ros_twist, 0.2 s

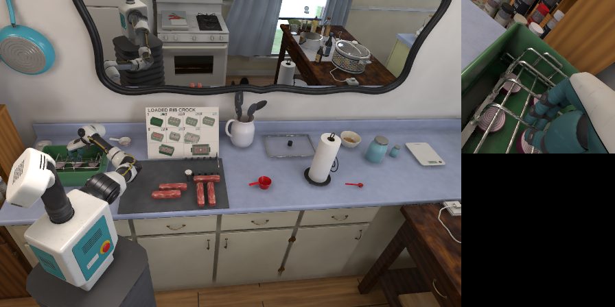R 512 -497 101, 13 8 -99, 85 50 15, 1, tips 15 37 125, 24 53 126, 7 53 126, -10 42 60, -22 41 54. Base. Camera -650 363 1312, 24 -71 -66, -92 -39 7

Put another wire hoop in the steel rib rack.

twist: {linear: {x: 0.000, y: 0.000, z: 0.000}, angular: {x: 0.00, y: 0.00, z: 0.00}}
gripper: {position: 0.008}
thumb: {thumb_x: -0.004, thumb_y: -0.025, thumb_z: 0.001}
index: {index_x: 0.002, index_y: 0.031, index_z: 0.000}
middle: {middle_x: 0.001, middle_y: 0.030, middle_z: 0.001}
ring: {ring_x: 0.000, ring_y: 0.000, ring_z: 0.000}
little: {little_x: 0.000, little_y: 0.000, little_z: 0.000}
cmd_vel: {linear: {x: 0.000, y: 0.000}, angular: {z: 0.00}}
